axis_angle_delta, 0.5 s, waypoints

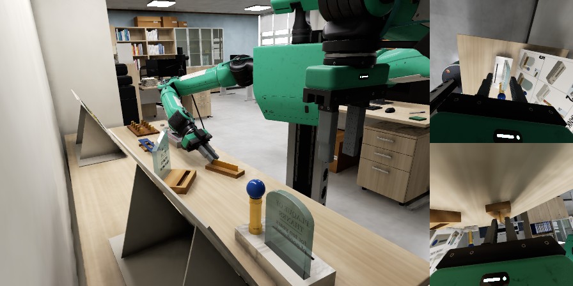R 419 -163 42, 3 82 -57, -100 4 0, 17. L 737 343 269, 1 0 -100, 91 -42 1, 40. Camera 1143 442 411, -73 -60 -31, -62 78 -4

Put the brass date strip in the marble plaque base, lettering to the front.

right position: 0.0 0.2 -0.8; rotation: -0.67 0.27 0.69 0.3
left position: 0.0 0.0 0.1
